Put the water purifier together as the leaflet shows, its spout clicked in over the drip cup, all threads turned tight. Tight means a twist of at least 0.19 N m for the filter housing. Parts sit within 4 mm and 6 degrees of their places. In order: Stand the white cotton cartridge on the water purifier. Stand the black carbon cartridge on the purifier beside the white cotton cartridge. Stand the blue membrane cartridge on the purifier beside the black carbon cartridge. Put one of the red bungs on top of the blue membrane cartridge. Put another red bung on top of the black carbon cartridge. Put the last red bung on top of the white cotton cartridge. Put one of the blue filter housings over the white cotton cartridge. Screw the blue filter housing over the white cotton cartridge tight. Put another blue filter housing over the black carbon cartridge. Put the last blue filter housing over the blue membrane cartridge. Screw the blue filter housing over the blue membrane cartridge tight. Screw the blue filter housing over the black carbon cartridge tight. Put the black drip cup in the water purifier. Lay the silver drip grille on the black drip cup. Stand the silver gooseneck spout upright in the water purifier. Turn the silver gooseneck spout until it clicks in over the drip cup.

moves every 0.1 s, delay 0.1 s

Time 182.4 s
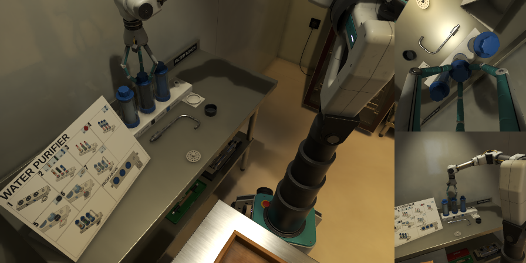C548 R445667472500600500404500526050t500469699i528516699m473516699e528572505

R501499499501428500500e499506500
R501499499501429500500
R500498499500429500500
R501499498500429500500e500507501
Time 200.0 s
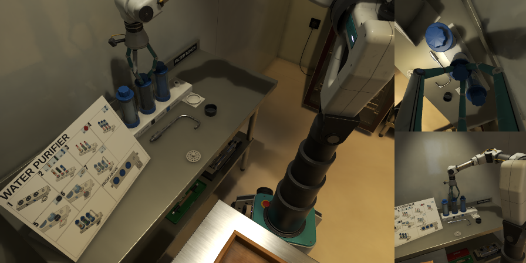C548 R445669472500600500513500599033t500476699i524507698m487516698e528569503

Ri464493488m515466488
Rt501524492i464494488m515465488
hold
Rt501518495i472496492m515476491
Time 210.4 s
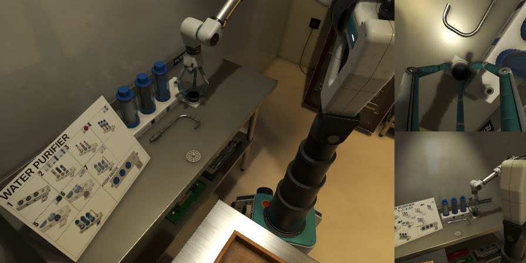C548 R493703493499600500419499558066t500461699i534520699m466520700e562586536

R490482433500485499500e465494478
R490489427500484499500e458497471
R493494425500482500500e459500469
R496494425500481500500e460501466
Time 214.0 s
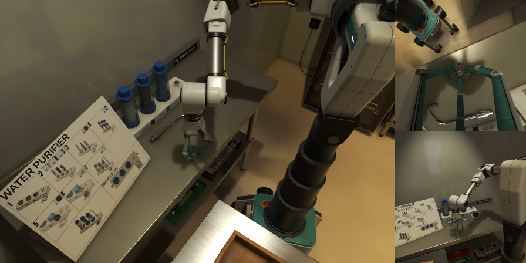C548 R494715415500600500400500497025t500480700i516509700m484510700e521599491

Rt500506500i495497500m504497500
Rt500505500m504497500
Rt500506500i495497500m504497500
Rt500506500i495497500m504498500
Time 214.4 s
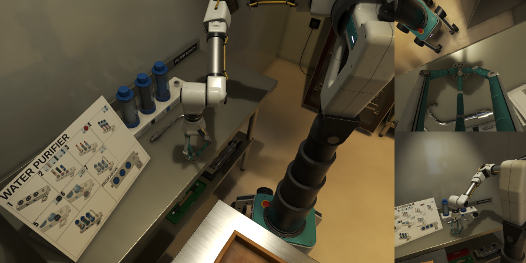C548 R494715415500600500400500497013t500487700i511506700m489506699e521599491

Rt500501500i499500500m505498500
Rt500504498i494497497m505497498
R501500499t500508496i489493495m510494495
Rt500511496i487492494m511493494
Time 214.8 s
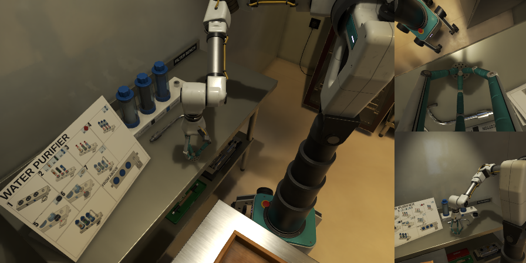C548 R494715415500600500400500497010t500488700i510506700m490505700e521599491

R501498499t500510497
R501489499
R501478500i488492495m511494496
R499466507m512494496e503475513
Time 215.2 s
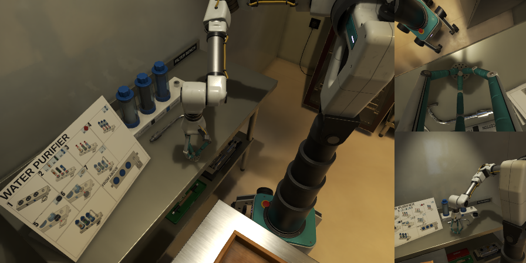C548 R495713415500600500400500497009t500489699i509506699m491505699e521598491

R497460517500501500500e507471520
R495462535500502500500t500510496i487491494m512493495e515471532
R493470551500503500500e523475541
R491479564500504500500m513493494e530480547
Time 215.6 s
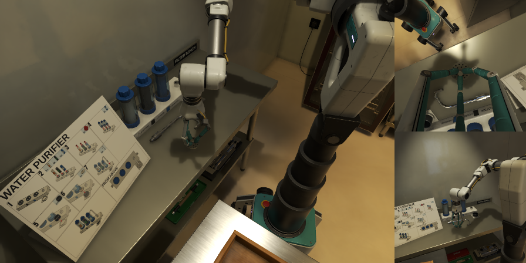C548 R493701423499600500400499499009t500489699i510506699m491505699e524589498

R490486570500505500500i486490494e534484547
R493491572500505499500e536489544
R495493573501505499500e537490541
R498493573501505500500e539490539
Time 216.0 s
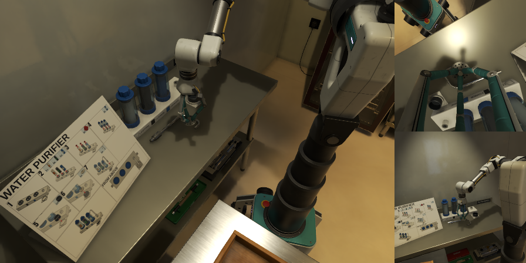C548 R490696448500600499400500504008t500489699i510506699m491505699e535583514

R503494573501505500500
R506493573501504500500
R509496572501504500500
R510501569501504500500e542500528
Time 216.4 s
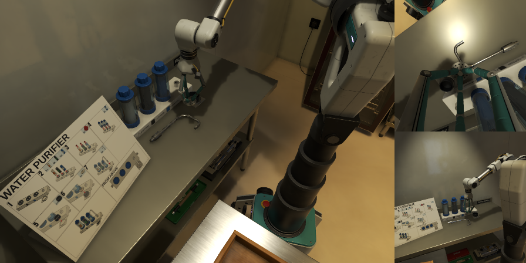C548 R490694475500600500401500510008t500489699i510506699m491505699e549580528

R510507563e536501522
R508515547500502500500e522506513
R505522529500502500500e511509506
R502522513e504512502
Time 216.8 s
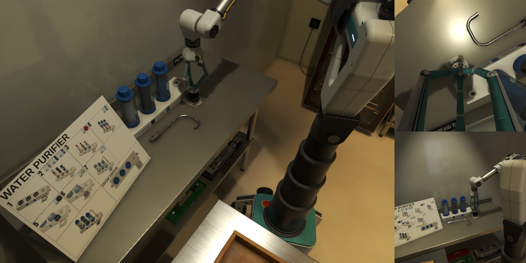C548 R493698495500600499401500513008t500489699i510506699m491505699e562581536

R501518503e500514500
R501510499e500510500
R502504498501500500500e500507500
hold
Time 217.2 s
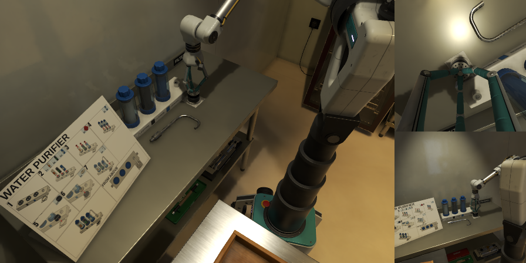C548 R493704498500600500401500515008t500489699i510506699m491505699e563585537

hold
hold
hold
hold
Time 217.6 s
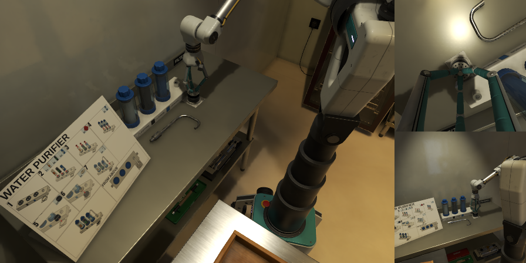C548 R493704498500600500401500515008t500489699i510506699m491505699e563585537

R500503499
R500507499
R500510498
R500510498
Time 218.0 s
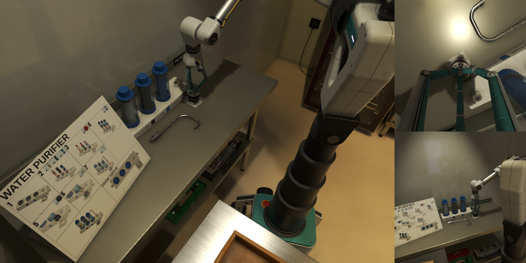C548 R493706498500600500401500514008t500489699i510506699m491505699e562586536

R501508499m512492495
R501506499
R501504499
hold
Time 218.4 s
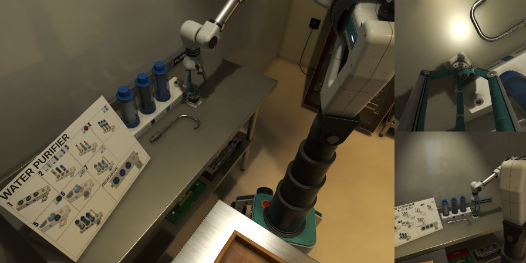C548 R493709498500600500401500515008t500489699i509505699m491505699e561588536

hold
hold
hold
Rt500506499i493495498m506497498
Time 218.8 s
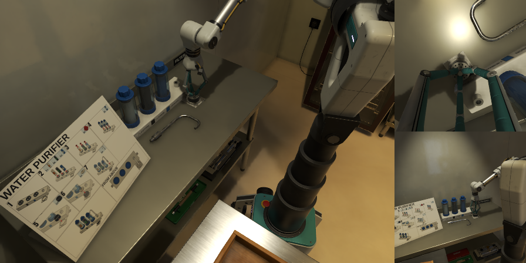C548 R493709498500600500401500515008t500489699i509505699m491504699e561588536

Rt500501500i500500501m500500501
Rt500499500i501501500m499500500
Rt500498500i501501500m499501500
Rt500498500i502501500m498501500
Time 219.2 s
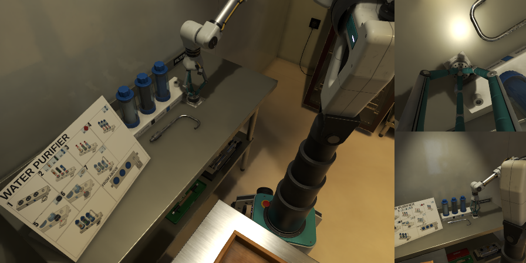C548 R493709498500600500401500515011t500487699i510506699m489505699e561588536

Rt500497500i503502500m498502500
Rt500492500i508504500m493505500
Rt500491500i509505500m492506500
R502498499t500493501i506504501
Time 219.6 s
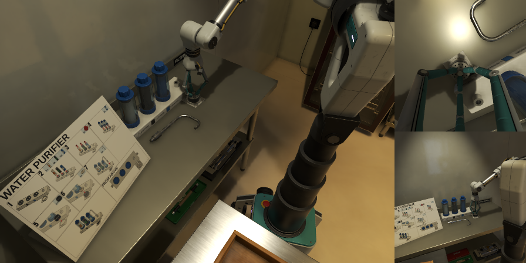C548 R493709498500600500401500515021t500482699i515508699m486508699e561588536

R502489498500497500500t500490501i509505501m491506501
R503478496500493500500t500491501i508505501
R508469488500483500500t500498500i503502500m498501500
R514468479501474500500t500503500i498499500m502499500
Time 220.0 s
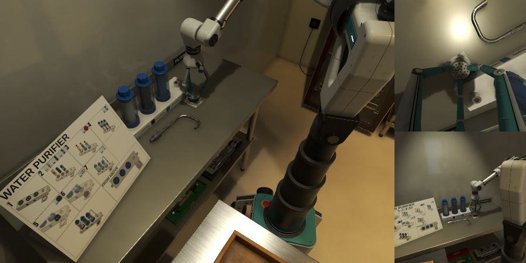C548 R493705497500600500400500509043t500471700i525514700m476514699e562587536

R520475470501466500500t500504500m503498500e505486503
R522483466501462500500e501489500
R523491464501460500500i499499500
R522495464501459500500
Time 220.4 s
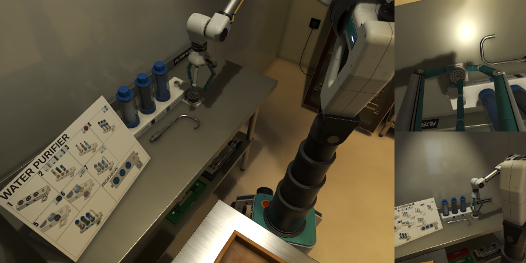C548 R500697487499600501405499469036t500475700i522513700m479512699e564582538

R517498463501459500500
R509498463500459500500e489509494
R498499465500459500500e482507490
R489499467500460500500e476502486
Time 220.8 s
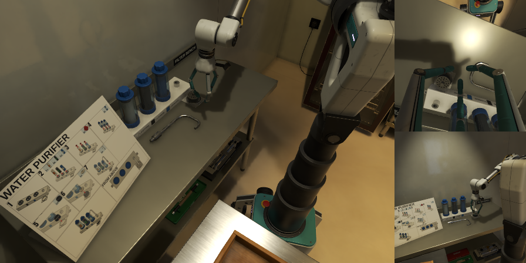C548 R505696475498600501432500427036t500475700i521512699m479512699e561582536

R481498471500460501500
R475497475500460501500
R472497479501459501500
R470498482501459501500
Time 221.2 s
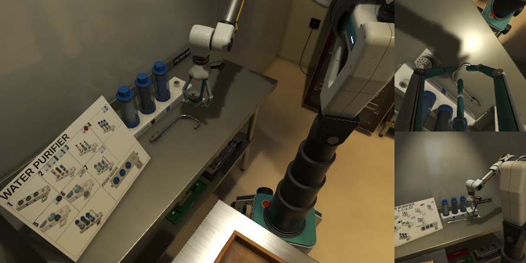C548 R498696465497600500475500403036t500475700i521512699m479512699e552582530

R467499484500459501500e476493480
R466499485500459501500
R464500486500459501500
R463502485500459501500
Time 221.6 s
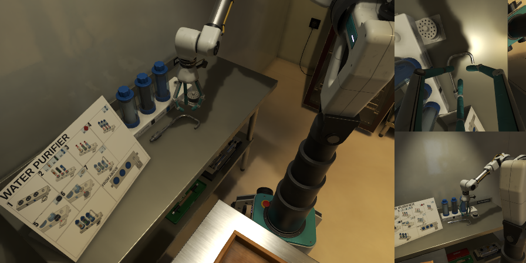C548 R486696460497600499525500403036t500475700i521512699m479512699e542580522

R461505485500460501500
R461510485500461501500
R467518487500465501500e478513474
R475523490500471501500
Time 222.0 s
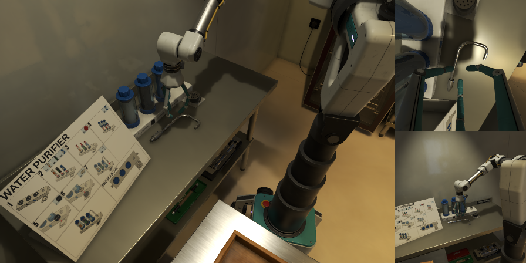C548 R472699454497600497567500426036t500475700i521512699m479512699e534581513

R487525494500481501500
R494521497
R500513498
hold
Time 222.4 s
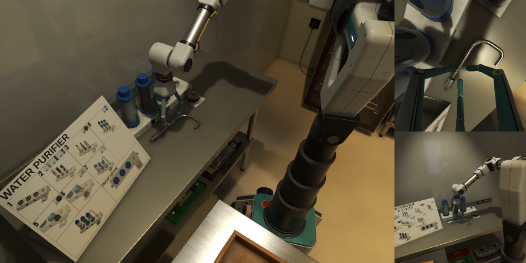C548 R467708453497600496582500442036t500475700i521512699m479512699e529587507

hold
hold
hold
hold
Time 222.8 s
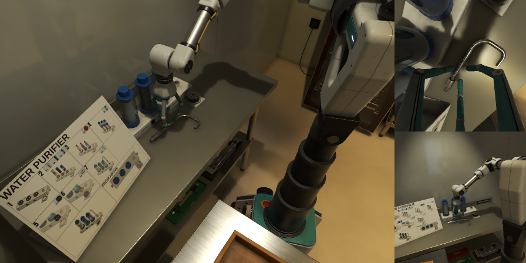C548 R467708452497600496582500442036t500475700i521512699m479512699e529587507

hold
R501507499500501500500
R501516500501501499500
R501523500
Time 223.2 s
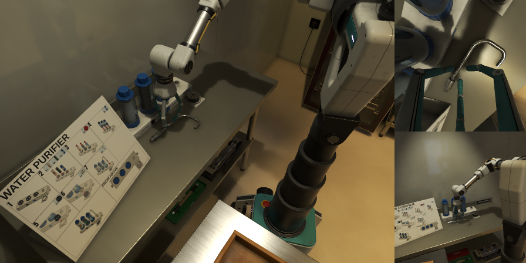C548 R467709452497600496581500442036t500475700i521512699m479512699e529588507

R500522499
R501515499
hold
R501501499
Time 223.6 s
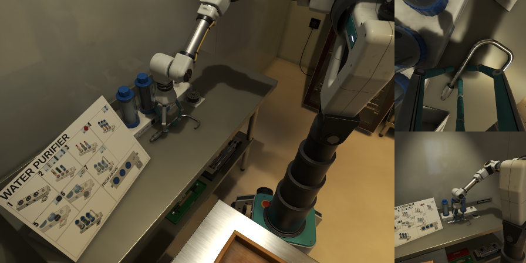C548 R467716453498600497581500441036t500475700i521512699m479512699e528593504

hold
hold
Rt500509501i494497500m506497500
hold
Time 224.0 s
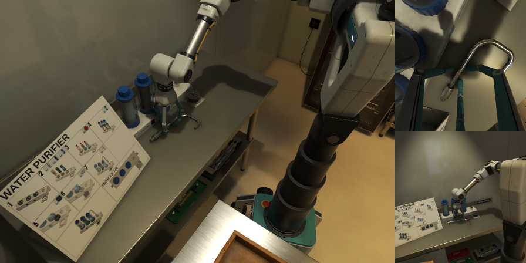C548 R467717453498600497581500441035t500476700i521512699m479512699e528593504

Rt500511500m504497500
Rt500513498m501499500
Rt500511498
Rt500514497
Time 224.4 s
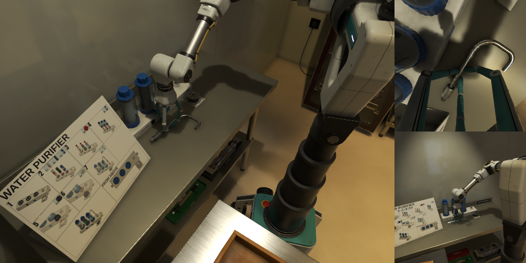C548 R467717453498600497581500441019t500490700i515510700m485510700e528593504

Rt500515496i499496500m500497500
Rt500517494i499493499m501493499
Rt500517493i499489499m501489499
Ri499485498m501485498
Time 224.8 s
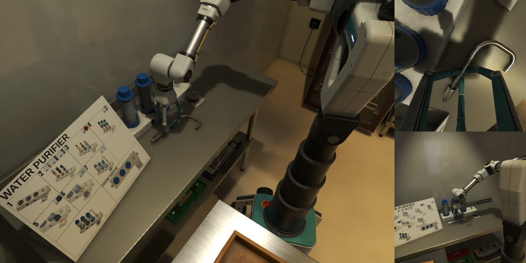C548 R467717453498600497581500441018t500494700i516513700m484513700e528593504

Rt500517493i497483497m502483498
hold
hold
R500489499e501491502
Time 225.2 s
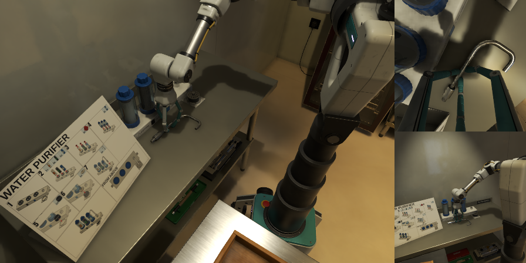C548 R467717453498600497581500441017t500492700i515510700m484510700e528593504

R501477499500499501500
R501461498504493503500
R502450498508486505500
R503444497512479507500
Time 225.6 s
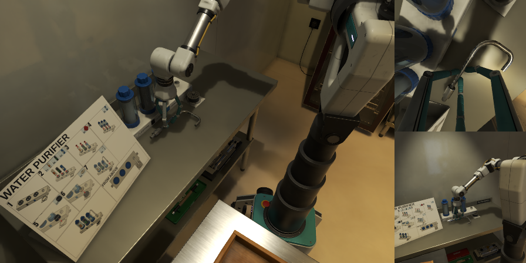C548 R467708453496600499584503445017t500492700i515510700m484510701e528589506

R503442498514476509500e503457502
R504444499516475510500e504458501
R504445500517475511500
R505447501518475511500e508473505
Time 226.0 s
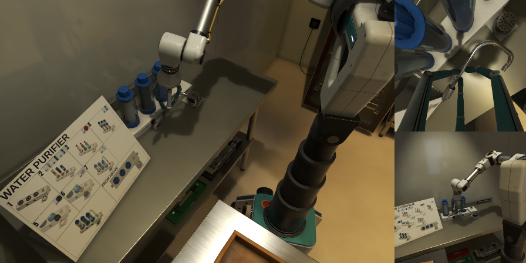C548 R467688454483598513594520473017t500492700i515510700m484510701e529574507

R505448503518476511500e511478509
R506448505519477512500
R506448507519477513500e514483512
R507448510520479514500e516490516
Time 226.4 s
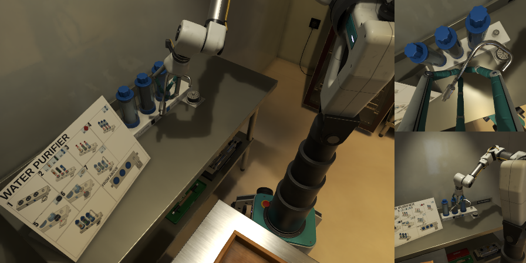C548 R467670456463589526593536507017t500492700i515510700m484510701e533564509

R507447513521480515500e519501523
R508446520522483516500e522507527
R509447528523486517500e525511529
R510453540524490517500e529517532
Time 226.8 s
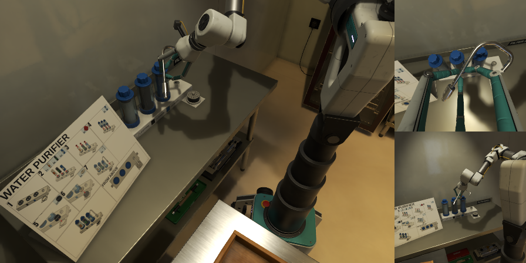C548 R468650463440572535579547539017t500492700i515510700m484510701e539563515

R511462550525494517500e532524534
R512479559526498514500e535542536
R513496564527500512500
R512515566528501509500
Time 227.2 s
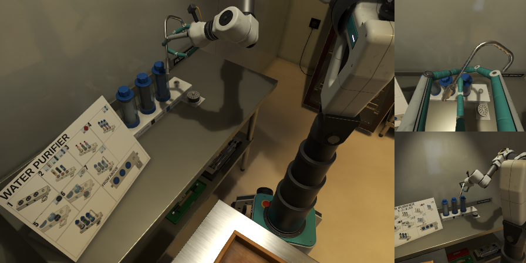C548 R471637482426547548567546559017t500492700i515510700m484510701e549571527

R511529563530499507500e548572528
R510544552530495505500e553583525
R511558546532492503500e557586520
R511567537532488503500e549568510
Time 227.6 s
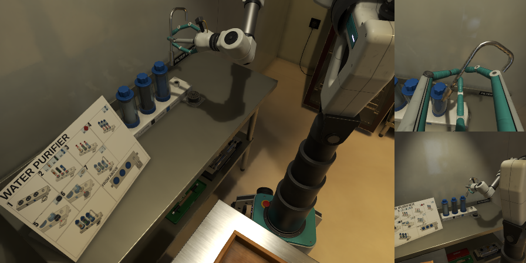C548 R473646503421523557562529573017t500492700i515510700m484510701e562590536

R507566522528484503500e536550502
R504558510522485502500e528539499
R503547505516487502500e519529497
R502532501509492501500
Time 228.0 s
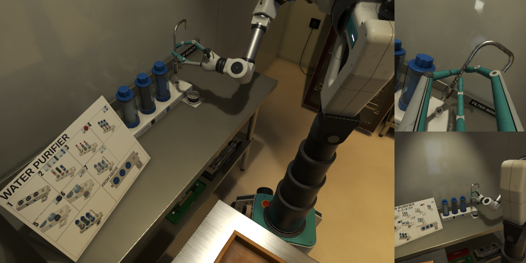C548 R475667511412503548548504588017t500492700i515510700m484510701e576611538

R501522499
R500511498
hold
hold
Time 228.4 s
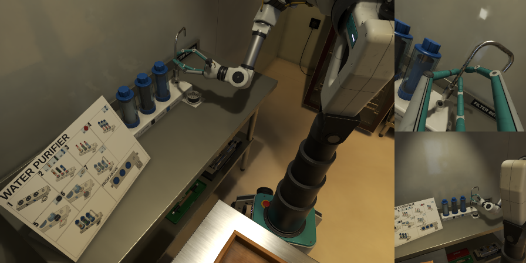C548 R475675511410500544544500590017t500492700i515510700m484510701e577617536

hold
hold
hold
hold
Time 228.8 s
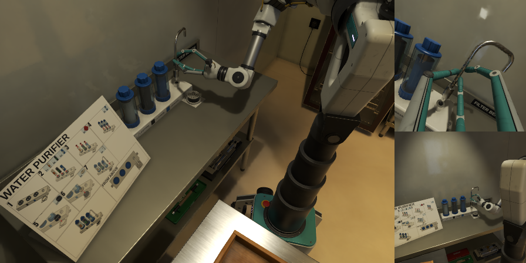C548 R475675511410500544544500590017t500492700i515510700m484510701e577617536

R500501498501500500500
R500505498501500499500
R500509498
R500510498
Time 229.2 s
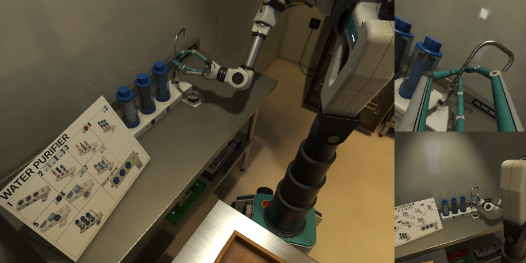C548 R475677511410500544544499590017t500492700i515510700m484510701e577618536

R501509498501500500500
R501507499
hold
hold
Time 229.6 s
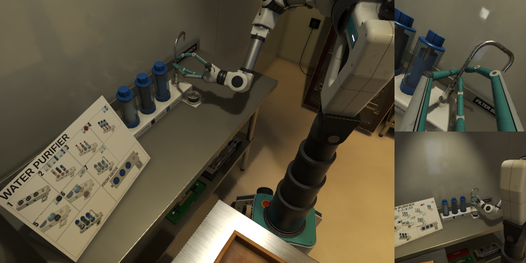C548 R475680511410500544544498590017t500492700i515510700m484510701e576620535

hold
hold
hold
R500502499
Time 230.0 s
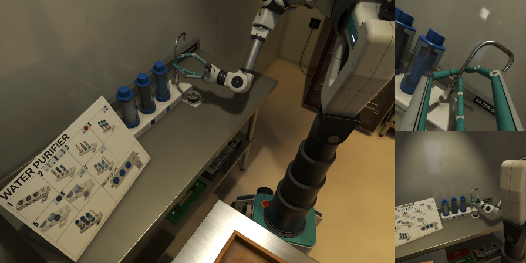C548 R475681511410500544544498590017t500492700i515510700m484510701e576620535

R500505499
R501507498
R501506498
R501504499
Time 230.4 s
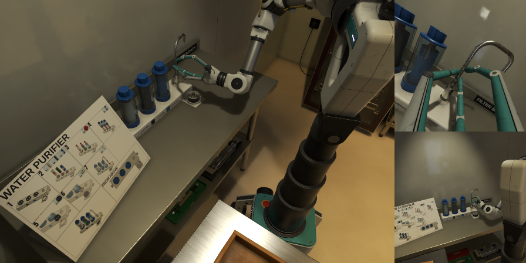C548 R474683511410500543543498590017t500492700i515510700m484510701e575621534

hold
hold
hold
hold
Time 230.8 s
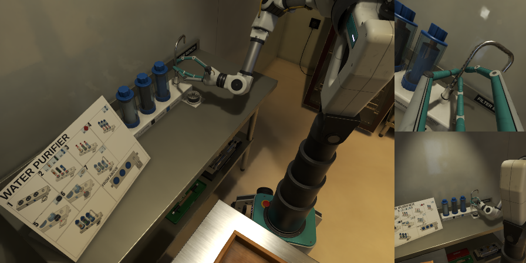C548 R474684511410500543543498590017t500492700i515510700m484510701e575622533

Rt500502499i500499499m500500499
Rt500501500i500500501m500500501
Rt500499500i501500500m499500500
Rt500499500i502500500m498500500
